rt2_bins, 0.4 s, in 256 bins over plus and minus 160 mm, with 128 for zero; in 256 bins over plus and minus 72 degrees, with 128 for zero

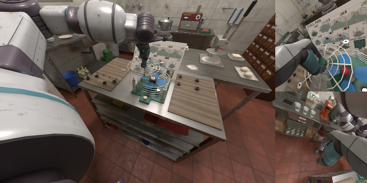R 620 -439 284, 0 0 -100, -100 9 0, 36, tips 21 30 153, 30 86 155, 6 86 155. L 659 442 191, 1 1 -100, -65 -76 -1, 18, tips 21 -31 153, 23 -84 155, 9 -56 79. Base. Head 45 45. Camera 215 58 496, 50 50 -70, 71 -71 0

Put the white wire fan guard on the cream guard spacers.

0 128 128 128 128 128 128 179 128 128 128 128 128 128 128 128 128 139 76 123 128 128 128 249 128 128 128 128 128 128 128 128 128 128 128 128 128 128
